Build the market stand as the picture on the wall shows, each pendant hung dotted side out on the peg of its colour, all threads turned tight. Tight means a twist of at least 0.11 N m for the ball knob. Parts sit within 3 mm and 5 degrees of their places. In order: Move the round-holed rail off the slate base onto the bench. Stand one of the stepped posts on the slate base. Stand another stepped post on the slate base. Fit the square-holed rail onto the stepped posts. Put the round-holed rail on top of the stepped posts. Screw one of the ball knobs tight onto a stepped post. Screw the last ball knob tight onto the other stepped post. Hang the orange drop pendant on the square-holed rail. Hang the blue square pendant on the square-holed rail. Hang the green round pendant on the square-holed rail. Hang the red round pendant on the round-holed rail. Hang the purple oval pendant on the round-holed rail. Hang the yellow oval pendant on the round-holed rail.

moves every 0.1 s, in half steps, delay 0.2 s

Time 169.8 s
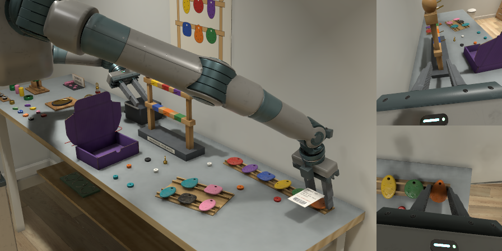C523 R597704569526595519559500420049e512594531 L455676715555550433423500436042e338623735

R496492499
R494486501
R492474500502498498500
R489464506505498497500
R478458524514494493500
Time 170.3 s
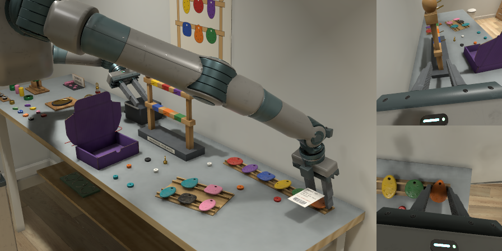C523 R597703570526595519560500420049e512593531 L455677715555550433423500436042e338623735

R465456548523490491500
R444460578536484485500
R425466600547480480500
R403474614555478475500
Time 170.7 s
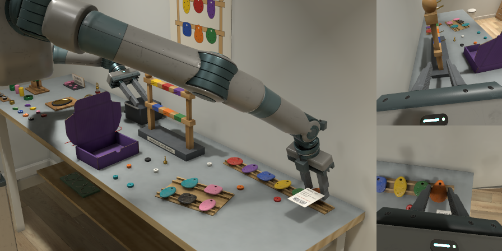C523 R593697574529591528563504422049e511588522 L455676715555550433423500436042e338623735

R392478618555480473500
R386482610551484474500
R385484602546488475500
R381484595542492475500
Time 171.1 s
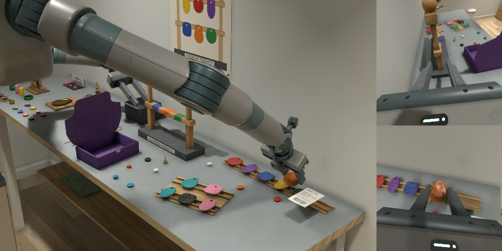C523 R578693593535575557573516433049e506590509 L454676715555550433423500436042e338623735

R375482595539494474500e469554485
R368480596535498473500e481544502
R364480595530500476500
R364478589528504477500
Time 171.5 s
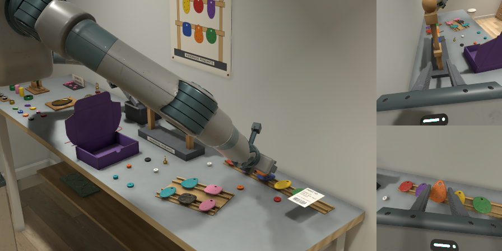C523 R558691609541553574579520442049e499599502 L455676715555550433423500436042e338624735

R365476583524506477500
R365474581522508476500
R366474579518510475500e473578547
R366474577515512477500e469584559
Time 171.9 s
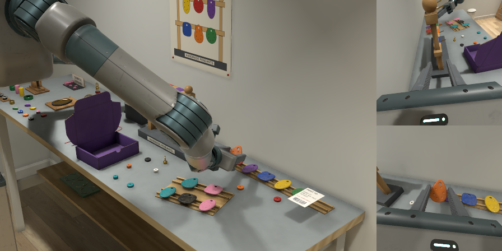C523 R535687624549535580580518443049e496608505 L455676715555550433423500436042e338624735

R366474577513512478500e463588566
R367472575513514478500e453594572
R367472575511514480500e444598580
R367470575511516480500e434598588
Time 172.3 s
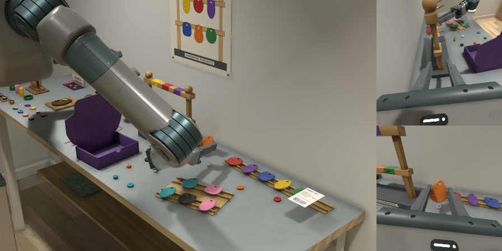C523 R513683637558521579578513439049e490621513 L454677715555550433423500436042e338624735

R367470575508516481500e424596596
R368470577506516481500e416594604
R372472578506518481500e408588613
R386476581504518482500e407578617
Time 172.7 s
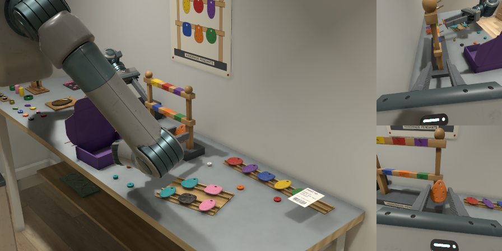C523 R490679650567509574573507432049e479638527 L454676715555550433423500436042e338624735

R404480581503518484500e411562618
R434488576503514488500
R463496566502510492500
R491502549501506494500
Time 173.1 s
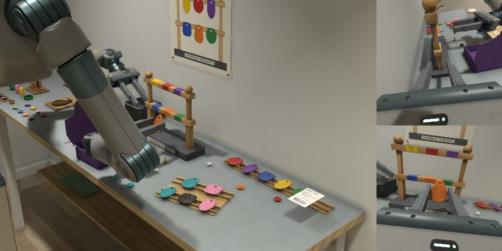C523 R471675664575500566566502425049e464652546 L454677715555550433423500436042e338624735

R511506535
R518506522
R513504513
R507502506
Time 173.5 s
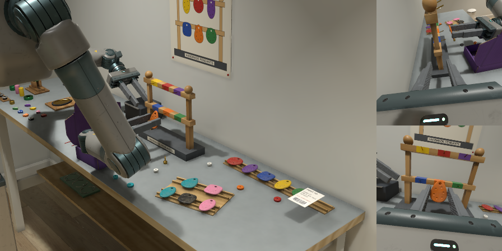C523 R469676673577497563563500423049e456655558 L454677715555550433423500436042e338624735

hold
hold
hold
hold
hold
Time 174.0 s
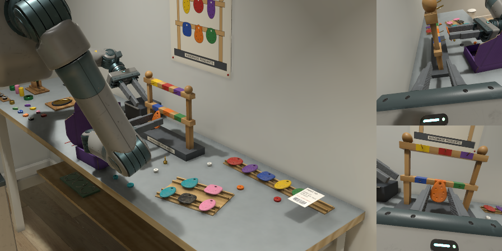C523 R471676675577497563563500423049e457655560 L454677715555550433423500436042e338624735

R501500494
hold
R501500494
hold
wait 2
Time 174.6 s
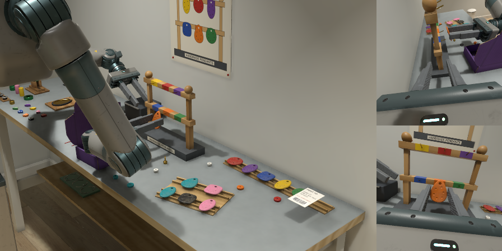C523 R471677674577497563563500423049e457655559 L454677715555550433423500436042e338624735

R500498498
R502498500
R506498501
R507500504
R509500506500500502500
R510500508
R514502509
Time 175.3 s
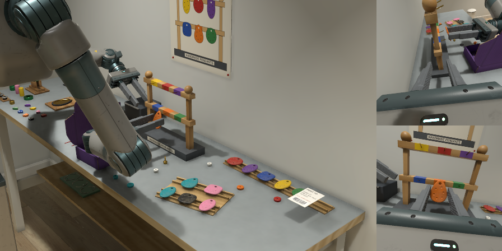C523 R472677675577497563563500423049e457655560 L454677715555550433423500436042e338624735

R516502510
R518504510
R516502512
R510502508
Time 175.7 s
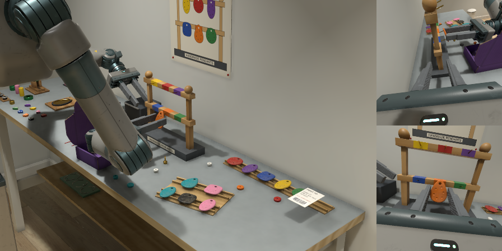C523 R474677677577498563563500423049e458654561 L454677715555550433423500436042e338624735

R505500505
R502500500
hold
hold
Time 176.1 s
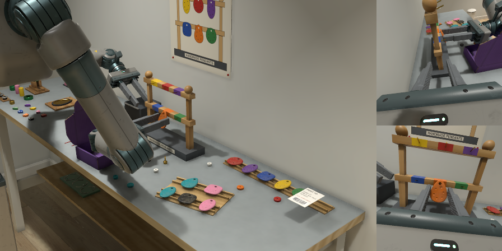C523 R476678679577498563563500423049e458654562 L454677715555550433423500436042e338624735

R500498498500500500510
R500498498500500500506
hold
hold
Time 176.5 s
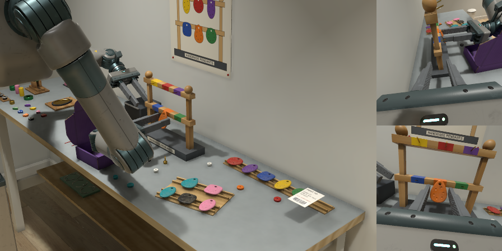C523 R476678679577498563563500423059e458654562 L454677715555550433423500436042e338624735

R499498496
R493498492
R488496489
R488490489
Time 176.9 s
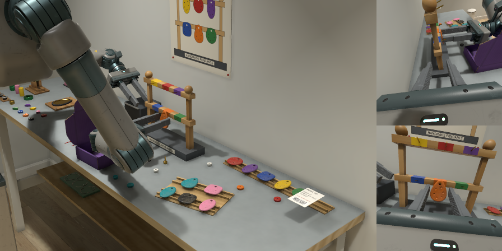C523 R477678679577498563563500423055e459654562 L454677715555550433423500436042e338624735

R494482490500500500460e508496500
R497474493502500500460
R501468496502500500470
R502468498
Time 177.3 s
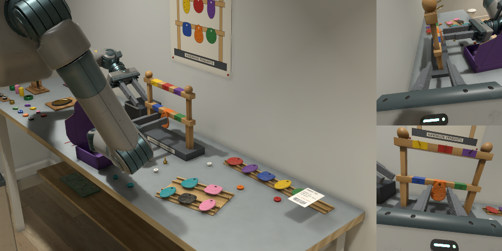C523 R475676677577498563563500423029e458654561 L454676715555550433423500436042e338624735

R504472499
R506484501
R509492504
R509498506
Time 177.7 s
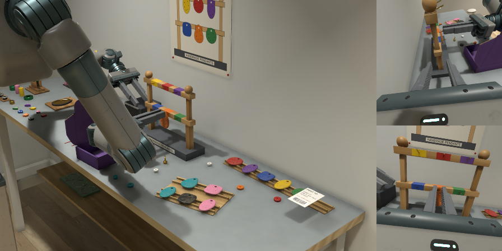C523 R475672678577498563563501423014e460653561 L454677715555550433423500436042e338624735

R509500506
R505500503
R504500501
R504500501
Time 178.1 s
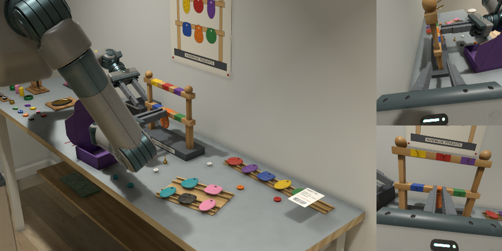C523 R477672679577498563563501423014e461653562 L454677715555550433423500436042e338624735

hold
hold
hold
hold
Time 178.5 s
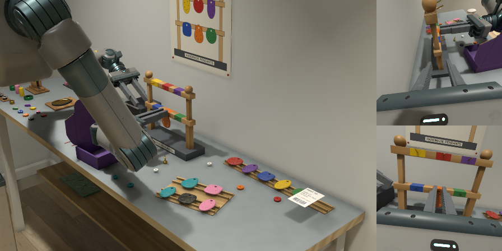C523 R478672679577498563563501423014e461653562 L454677715555550433423500436042e338624735

R497498495
R488496487
R479496473498500502500
R478496452495500505500
R484498433492502510500
R510500416488502518500e528488426
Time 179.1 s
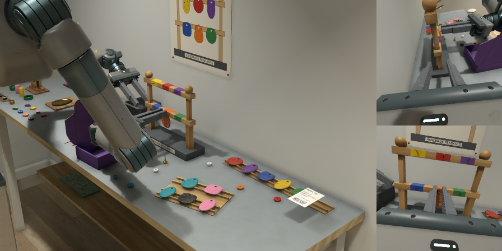C523 R476672678577498563563501423014e461653561 L454677715555550433423500436042e338624735

R540504404482502525500e548474414
R573510399477502530500e568456404
R593512402474502535510e578442405
R609512405471502537500e586428408
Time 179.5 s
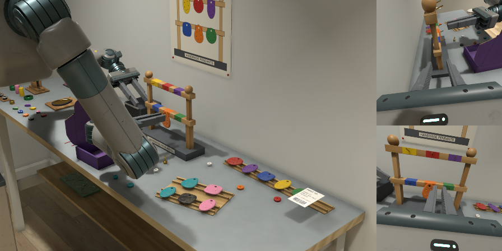C523 R477672665577510563563501422014e464652549 L454676715555550433423500436042e338624735

R612514410471502539510e588418415
R615514413471502539500e589408423
R615514415471502539510e587398429
R617514415471502539500
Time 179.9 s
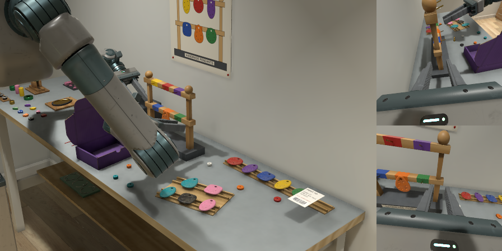C523 R494675650573536558562501421034e478641533 L454677715555550433423500436042e338624735

R617514417469502538510
R617516417469500540500
R616514419469500540505
R616516419471502541500
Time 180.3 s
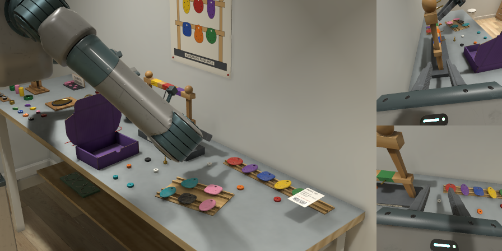C523 R515678636563561549561501421054e493623521 L454676715555550433423500436042e338624735

R616518421471502541500
R615522423471502539500
R612526428471502537500
R600534438476502534500
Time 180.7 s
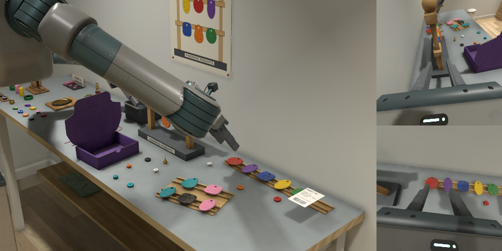C523 R535681622547581535560500420059e502605516 L454677715555550433423500436042e338624735

R586540451479500528500
R565544465485500521500
R547542480489500514500
R528538492
